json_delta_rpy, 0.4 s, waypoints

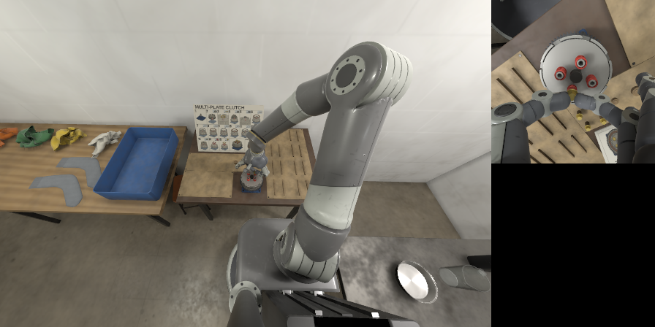R 456 120 110, 0 0 -100, 57 82 0, 4, tips 0 -16 158, 30 99 175, 0 12 160, -30 98 175. Camera 10 159 874, 55 1 -84, 3 -100 0

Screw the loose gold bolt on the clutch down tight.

{"arm": {"position": {"x": 1.9, "y": -2.1, "z": -0.2}, "rotation": {"roll": 0.1, "pitch": 0.0, "yaw": -51.9}, "grip": 0.00, "thumb": {"thumb_x": 0.0, "thumb_y": 7.6, "thumb_z": -4.1}, "index": {"index_x": 0.0, "index_y": -1.9, "index_z": 0.9}, "middle": {"middle_x": 0.0, "middle_y": -10.5, "middle_z": -6.0}, "ring": {"ring_x": 0.0, "ring_y": -2.7, "ring_z": 1.0}}}
